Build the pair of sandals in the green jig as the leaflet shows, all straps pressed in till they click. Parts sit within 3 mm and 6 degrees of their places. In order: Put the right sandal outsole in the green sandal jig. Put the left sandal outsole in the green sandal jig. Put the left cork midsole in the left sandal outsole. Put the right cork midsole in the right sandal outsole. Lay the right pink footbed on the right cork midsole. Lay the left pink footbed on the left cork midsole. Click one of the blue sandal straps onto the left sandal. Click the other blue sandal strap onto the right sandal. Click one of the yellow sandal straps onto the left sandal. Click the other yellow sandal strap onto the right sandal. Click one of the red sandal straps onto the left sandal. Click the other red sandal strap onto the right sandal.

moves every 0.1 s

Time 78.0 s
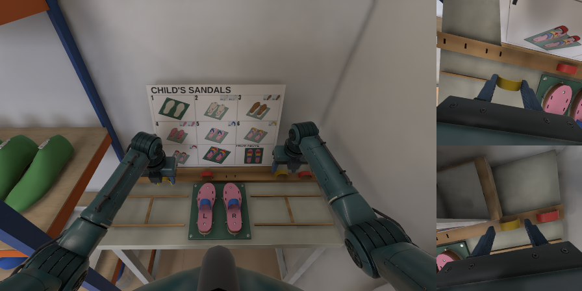C543 R558645371499598520600500501063e571596286 L455643357499598521600501500049e427603277 E500543

L551498481
L553498481
L552498481499501499500
L549498482
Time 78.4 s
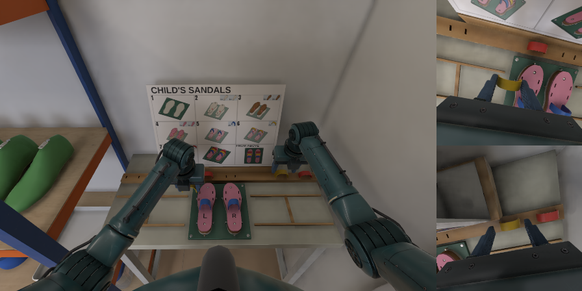C543 R558645371499598520600500501063e571596286 L477642349500598520600501499049e438606275 E500543

L543499484
L530503489
L516506494
L506505497
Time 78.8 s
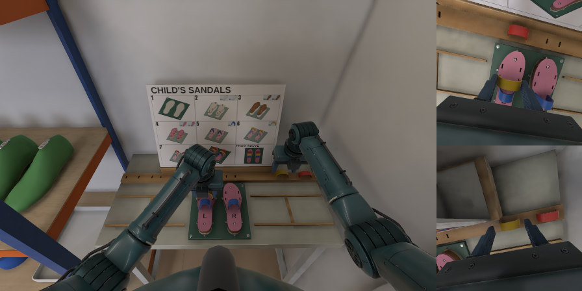C543 R558645371499598520600500501063e571596286 L488643345500598520600501499049e446607274 E500543

hold
hold
L500500501
hold
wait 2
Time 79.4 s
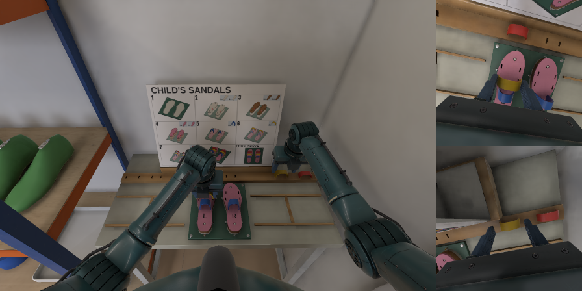C543 R558645371499598520600500501063e571596286 L489644345500598520600500499049e446607274 E500543

L499502500501499501500
L499504500
L500505499
L500504500
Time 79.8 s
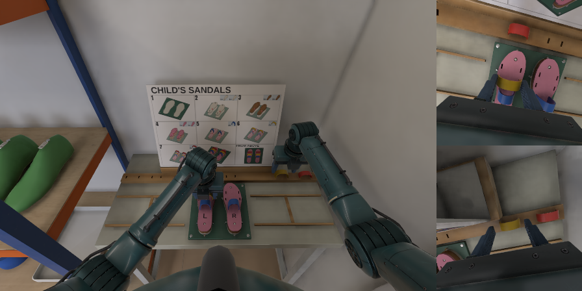C543 R558645371499598520600500501063e571596286 L488645344499598521600501500049e446607273 E500543

L500504500
L500504500
L500504500
hold
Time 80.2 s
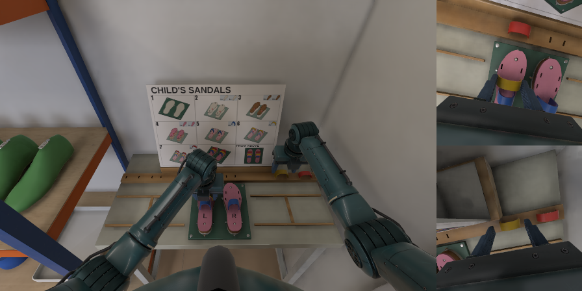C543 R558645371499598520600500501063e571596286 L488647344499598521600501500049e446607273 E500543

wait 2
L500502500
L500504500
L500507500
L500507500
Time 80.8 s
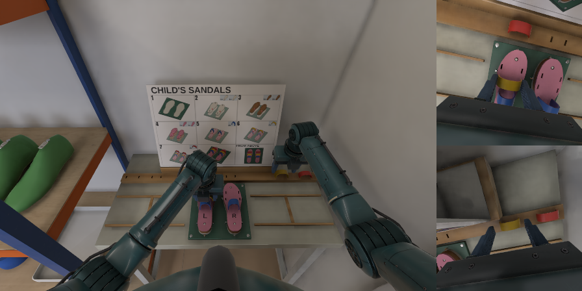C543 R558645371499598520600500501063e571596287 L488648345499598521600501500049e446607273 E500543

L500508500
L499509500
L499510500
hold
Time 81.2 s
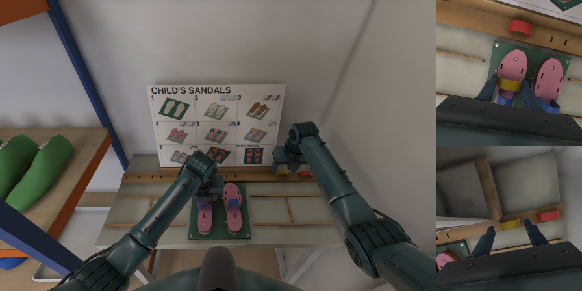C543 R558645372499598520600500501063e571596287 L488648345499598521600501500049e446607273 E500543

L499505500
L499501500
L499499500
L500497500
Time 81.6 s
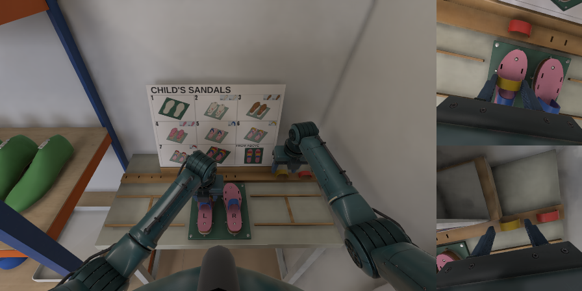C543 R558645371499598520600500501063e571596286 L488648344499598521600501500049e446607272 E500543

hold
hold
L500499500
hold
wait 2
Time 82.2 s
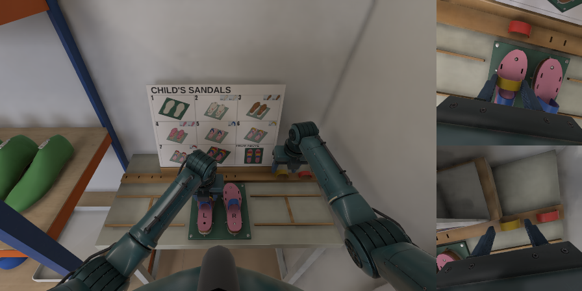C543 R558645371499598520600500501063e571596286 L488647344499598521600501500049e446607273 E500543

L500502501
L500504500500500500513
hold
hold
